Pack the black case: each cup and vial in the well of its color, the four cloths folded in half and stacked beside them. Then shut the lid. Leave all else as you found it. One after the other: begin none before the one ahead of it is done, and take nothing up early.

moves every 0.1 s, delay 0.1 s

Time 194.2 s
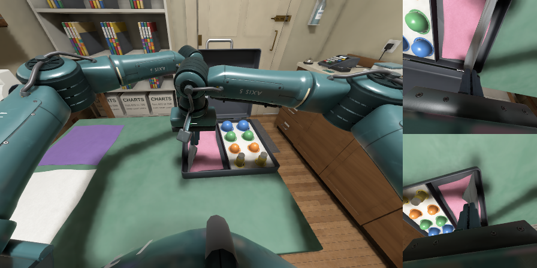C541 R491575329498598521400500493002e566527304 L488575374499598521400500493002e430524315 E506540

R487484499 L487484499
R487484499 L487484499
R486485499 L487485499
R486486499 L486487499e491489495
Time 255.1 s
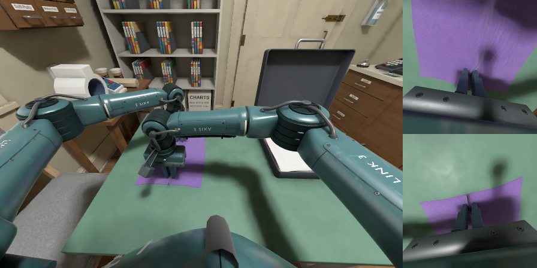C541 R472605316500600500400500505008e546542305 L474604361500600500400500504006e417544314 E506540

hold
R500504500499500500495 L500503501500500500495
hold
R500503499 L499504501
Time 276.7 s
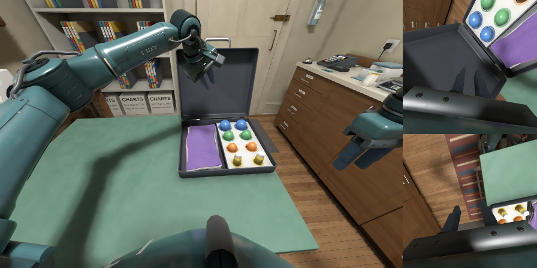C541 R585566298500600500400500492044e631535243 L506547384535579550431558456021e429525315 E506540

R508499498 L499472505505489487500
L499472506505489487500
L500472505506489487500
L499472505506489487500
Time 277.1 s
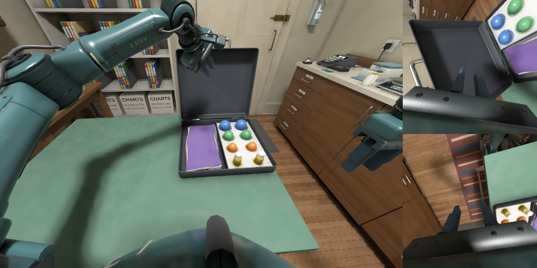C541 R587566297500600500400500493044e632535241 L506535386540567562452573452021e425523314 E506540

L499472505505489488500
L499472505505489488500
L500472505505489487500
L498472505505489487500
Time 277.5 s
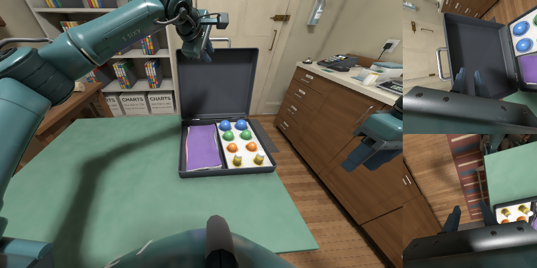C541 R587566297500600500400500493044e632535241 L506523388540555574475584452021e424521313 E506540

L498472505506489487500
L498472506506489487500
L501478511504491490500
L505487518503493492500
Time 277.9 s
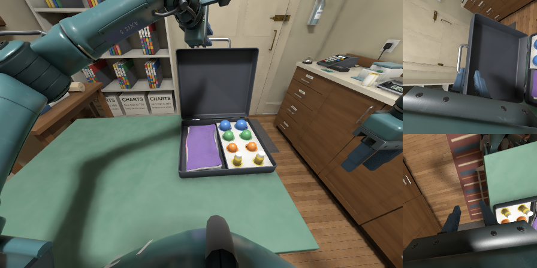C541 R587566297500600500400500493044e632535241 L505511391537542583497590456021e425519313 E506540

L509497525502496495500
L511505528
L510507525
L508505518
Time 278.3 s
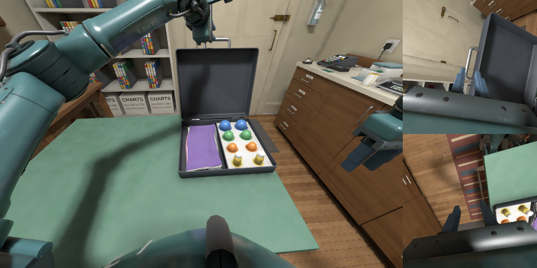C541 R587566297500600500400500493044e632535241 L510512402535539585503590457021e434520314 E506540

L503502509
L501501503
hold
hold
hold
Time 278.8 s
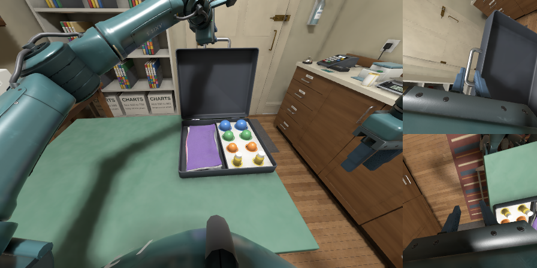C541 R587566297500600500400500493044e632535241 L511512404535539585503591458021e437520314 E506540

L501501502
L501502504
L502502505
L502502505
L502502505
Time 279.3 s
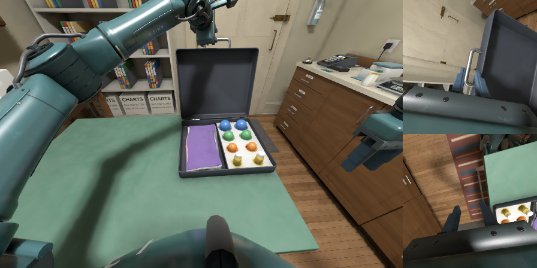C541 R587566297500600500400500493044e632535241 L511513406535539585503591458021e439520315 E506540

L502503505
L502503505500499500500
L502502505
L502501505
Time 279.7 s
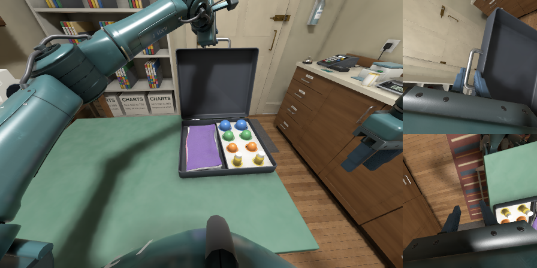C541 R587566297500600500400500493044e632535241 L512514408535539585503591458021e441520315 E506540

L502502505
L502502505
L502502505
L502502505
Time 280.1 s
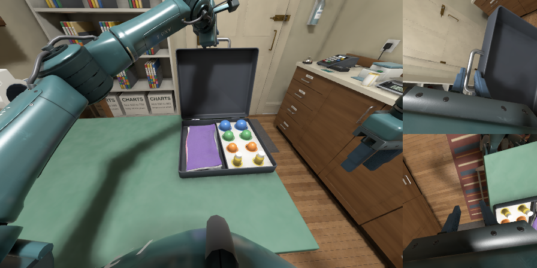C541 R587566297500600500400500493044e632535241 L513515410535539585503591458021e444521315 E506540

L502502505
L502502505
L502502505
L502502505
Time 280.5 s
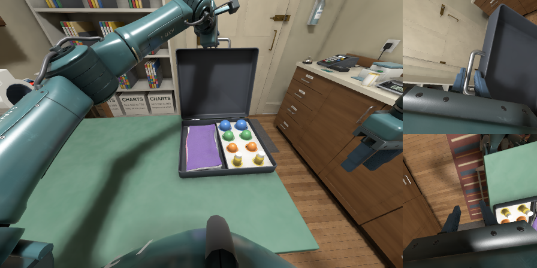C541 R587566297500600500400500493044e632535241 L514516412535539585503591458021e446521315 E506540

L502502505
L502502505
L502502505
L502502505
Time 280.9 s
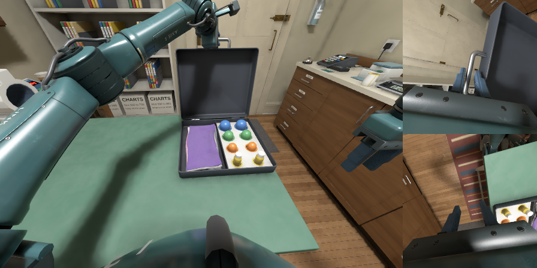C541 R587566297500600500400500493044e632535241 L514517415535539585503591458021e449521315 E506540

L502502505
L501502504
hold
hold
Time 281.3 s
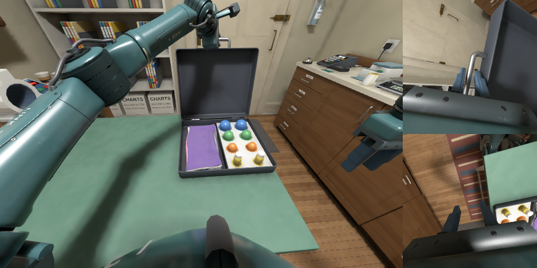C541 R587566297500600500400500493044e632535241 L515517416535539585503591458021e452522314 E506540

hold
L500500500500500500497
hold
L500500500500500500497
hold
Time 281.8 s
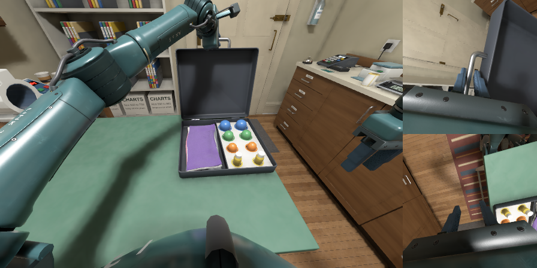C541 R587566297500600500400500493044e632535241 L515517416535539585503591458015e452522314 E506540

L500500500500500500497
hold
L500501500500500500497
hold
hold
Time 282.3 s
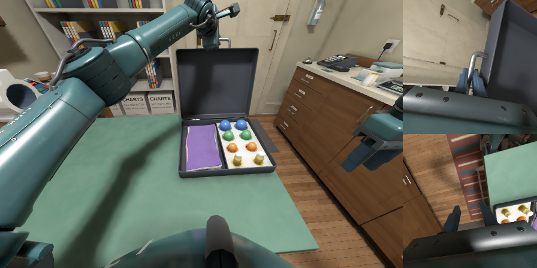C541 R587566297500600500400500493044e632535241 L515517416535538586502591458012e452522314 E506540

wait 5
L500501499
L501500497
L501500495499499499500
L501499494
L501499494499500499500
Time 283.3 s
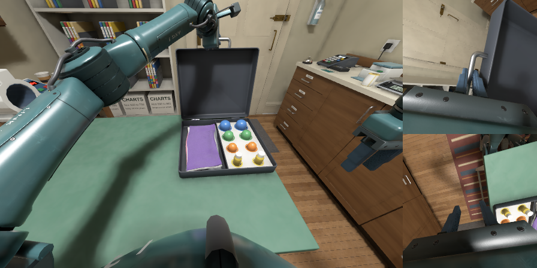C541 R587566297500600500400500493044e632535241 L515517415534539586503591458012e450521315 E506540

L501499494
L501499494499500499500
L501499494
L501499494
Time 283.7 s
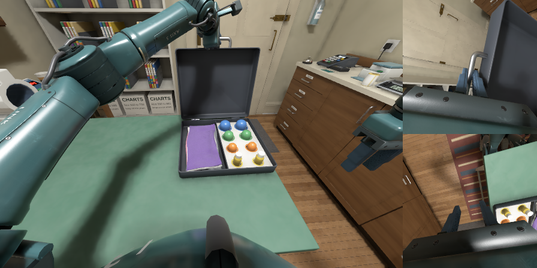C541 R587566297500600500400500493044e632535241 L515516413534539585503590457012e448521315 E506540

L501499494499500499500
L501499494
L501499494
L501500495499501499500
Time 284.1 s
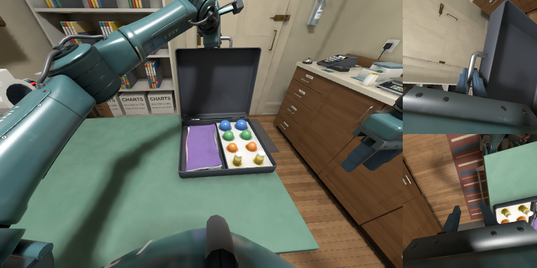C541 R587566297500600500400500493044e632535241 L516516410534540585503590457012e446520315 E506540

L501500497
hold
hold
L501500495499500498500
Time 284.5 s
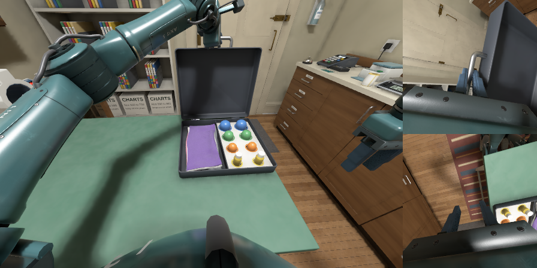C541 R587566297500600500400500493044e632535241 L516516409534540585502590456012e446520315 E506540

L501499490
L501498484498501498500
L502498480498501498500
L502498475498500498500
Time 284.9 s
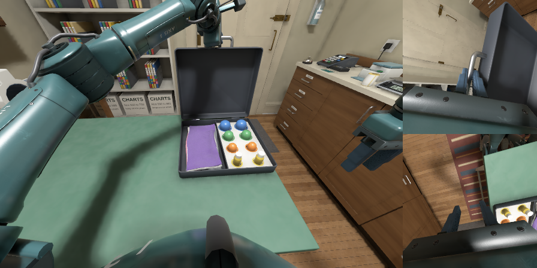C541 R587566297500600500400500493044e632535241 L516515404535541584503589455012e441520315 E506540

L502499472497500499500
L502500471497500499500
L502501470
L502502471498500498500
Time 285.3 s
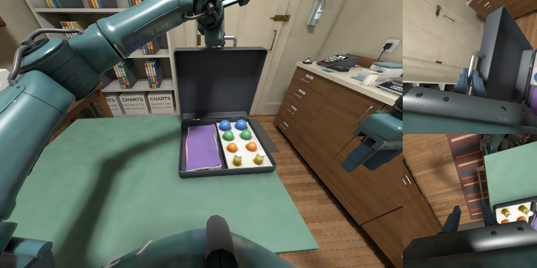C541 R587566297500600500400500493044e632535241 L517514392535543583504588453012e435518314 E506540

L502503471497500498500
L502505471497500499500
L502506471497501499500
L502507472497500499500
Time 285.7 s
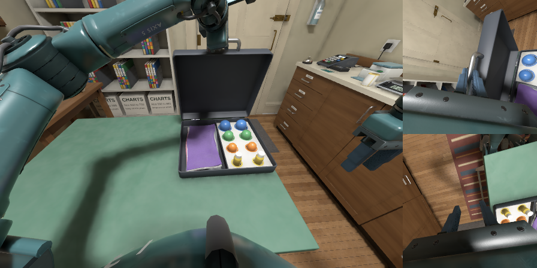C541 R587566297500600500400500493044e632535241 L518516379535546582504587450012e431517313 E506540

L502508473497500499500
L502509473497500499500
L502510472497500498500
L502511473
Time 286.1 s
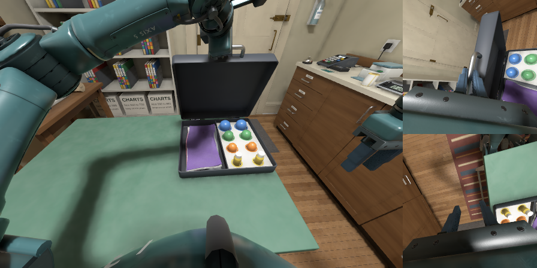C541 R587566297500600500400500493044e632535241 L519519367535549580504585447012e429517313 E506540

L502512473498500499500
L501513474497500499500
L501513475497500498500
L501512477
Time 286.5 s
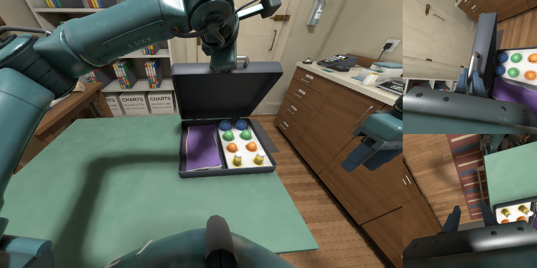C541 R587566297500600500400500493044e632535241 L520524355535551579504583444012e428518313 E506540

L501511481498500499500
L501509485498500499500
L500507489
L500504494
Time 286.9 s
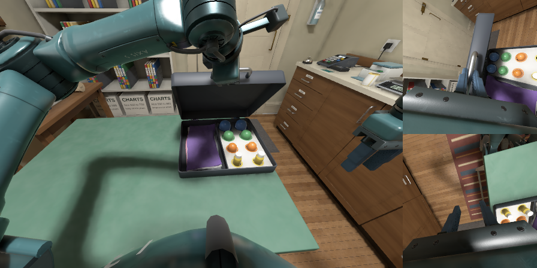C541 R587566297500600500400500493044e632535241 L520529347535552578504582443012e428518313 E506540

L500501498499500499500
hold
hold
L499502497
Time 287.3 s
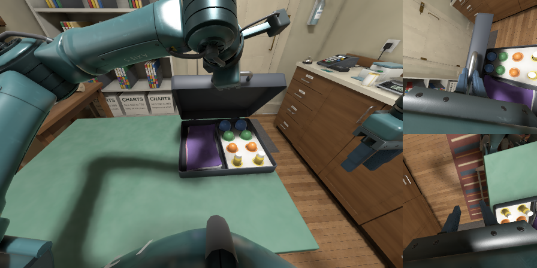C541 R587566297500600500400500493044e632535241 L520530346535553577504581442012e429518313 E506540

L499504492
L500508488499500499500
L500511484
L500515481498500499500
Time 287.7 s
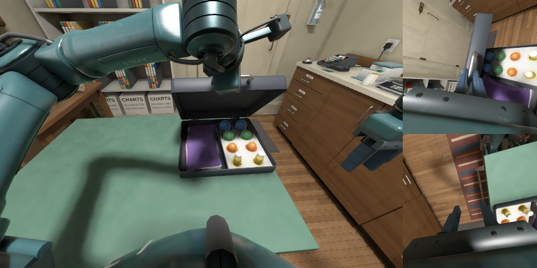C541 R587566297500600500400500493044e632535241 L520532342536553577504581442012e429519313 E506540

L500518480498500499500
L501520479498500499500
L501520480498500499500
L501521481497500499500
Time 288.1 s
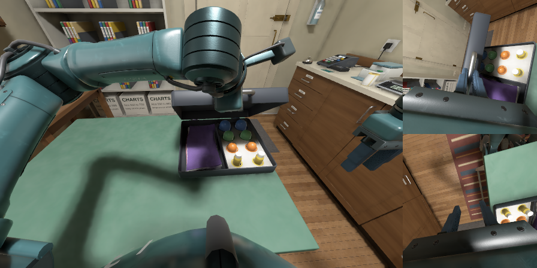C541 R587566297500600500400500493044e632535241 L521540334536555575504580440012e431522314 E506540

L500522481
L500523482498500499500
L500523483497499499500e507506502
L500524484
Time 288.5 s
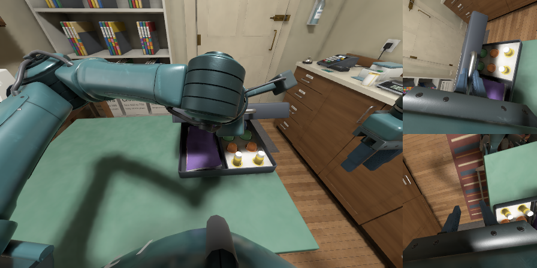C541 R587566297500600500400500493044e632535241 L521550326537557574505578437012e433525315 E506540

L500524486498500500500
L500525486497500499500
L500525487
L500526488498500500500
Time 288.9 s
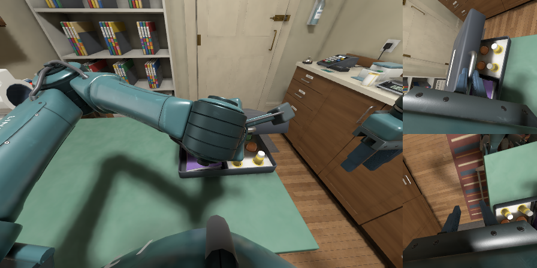C541 R587566297500600500400500493044e632535241 L522561320536559572505576435012e437530317 E506540

L500526489498500500500
L500527490497500500500
L500526491
L500524492498500500500
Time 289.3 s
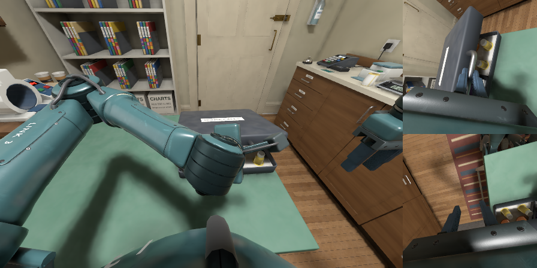C541 R587566297500600500400500493044e632535241 L522572315537561570505574433012e439536317 E506540

L500522494498500500500
L500518495498500500500
L500515496
L500512497499500500500
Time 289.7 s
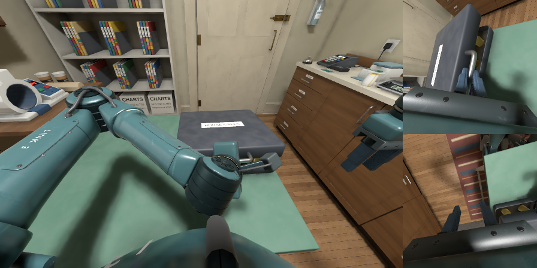C541 R587566297500600500400500493044e632535241 L522581313537563569505572431012e441541318 E506540

L500509498
L500504499499500500500
L500501500
hold
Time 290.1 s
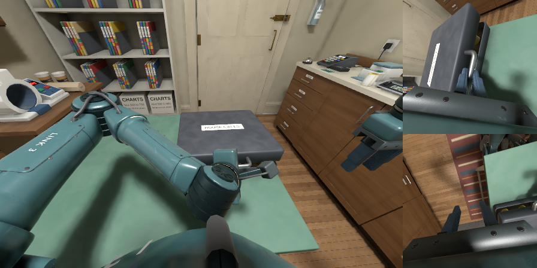C541 R587566297500600500400500493044e632535241 L522584312537563568506572431012e441542318 E506540

hold
L500500500
L500502500499500501500
L500504499
L501505499
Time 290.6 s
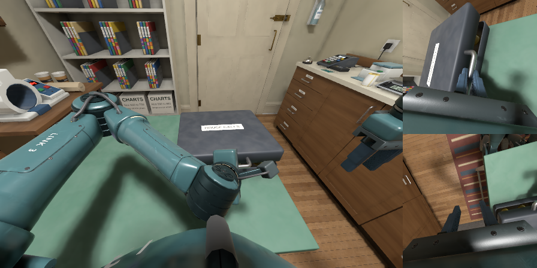C541 R587566297500600500400500493044e632535241 L522585312537564568505571430012e441543318 E506540

L501505499
L500504499499500501500
L500504499
L500505499
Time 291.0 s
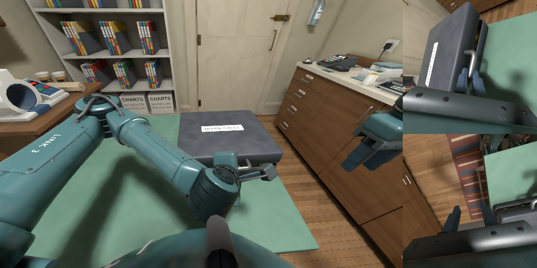C541 R587566297500600500400500493044e632535241 L522586312536564568505571430012e442544318 E506540

L501505499
L501504500
L501503500
L501504500
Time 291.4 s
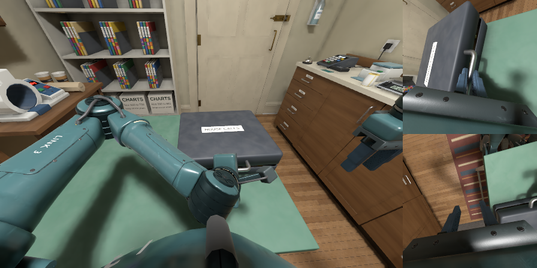C541 R587566297500600500400500493044e632535241 L522588312536564568505571430012e442545318 E506540

L501504500
L500500500500500500500
L500500500499500500500
hold
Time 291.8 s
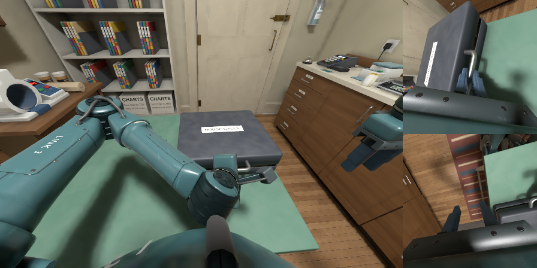C541 R587566297500600500400500493044e632535241 L522588312536564568506571430012e442545318 E506540

hold
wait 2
L500501500499500501495
hold
L500502500
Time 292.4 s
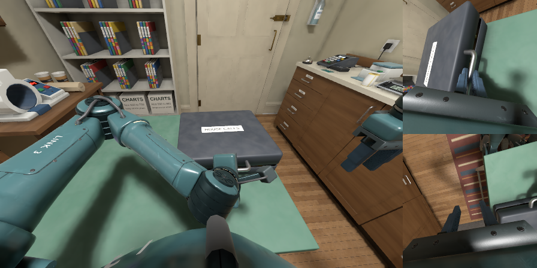C541 R587566297500600500400500493044e632535241 L522588312536564568506571430011e442545318 E506540

L500503500
L500504500
L500504500
L500504500
L500505500
